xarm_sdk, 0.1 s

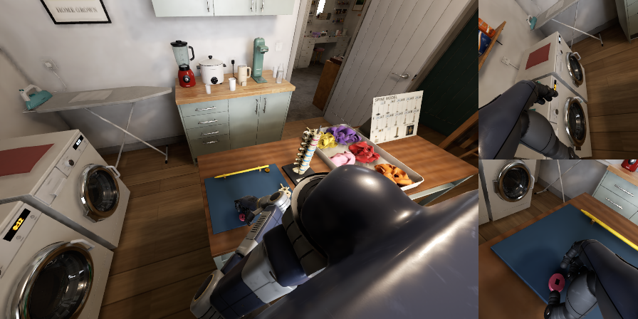R 330 -266 873, 3 29 -96, 100 -10 0, 25, tips 16 19 106, 16 74 107, 6 44 74, -10 40 66, -21 39 60. L 494 348 1273, 0 0 -100, -100 0 0, 96, tips 15 12 123, 21 -106 124, 4 -106 125, -13 -107 122, -28 -104 102. Base. Head -40 45. Camera 94 -52 1536, 54 -46 -70, -64 -76 0
right.set_servo_cartesian([329.5, -266.0, 873.0, -179.9, -16.9, 84.3])
right.set_gripper_position(219)
right.move_thumb(16.0, 19.2, 106.3)
right.move_index(16.4, 74.2, 107.4)
right.move_middle(5.8, 43.7, 74.3)
right.move_ring(-9.7, 40.1, 66.4)
right.move_little(-21.3, 39.1, 59.8)
left.set_servo_cartesian([494.2, 348.4, 1273.4, 179.9, -0.1, -90.0])
left.set_gripper_position(850)
left.move_thumb(15.1, 12.0, 123.1)
left.move_index(21.1, -105.7, 124.2)
left.move_middle(4.0, -106.2, 125.3)
left.move_ring(-12.5, -106.9, 121.5)
left.move_little(-28.1, -104.4, 102.2)
base.move(0.0, 0.0, 0.0)
head.move(-40.1, 44.6)

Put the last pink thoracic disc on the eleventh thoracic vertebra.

right.set_servo_cartesian([330.4, -265.3, 858.7, -180.1, -17.1, 84.5])
right.set_gripper_position(218)
right.move_thumb(16.9, 18.6, 106.4)
right.move_index(16.2, 74.3, 107.4)
right.move_middle(5.8, 42.9, 74.4)
right.move_ring(-9.8, 40.9, 65.9)
right.move_little(-20.9, 39.3, 60.1)
base.move(0.0, 0.1, 0.0)
head.move(-40.0, 44.6)
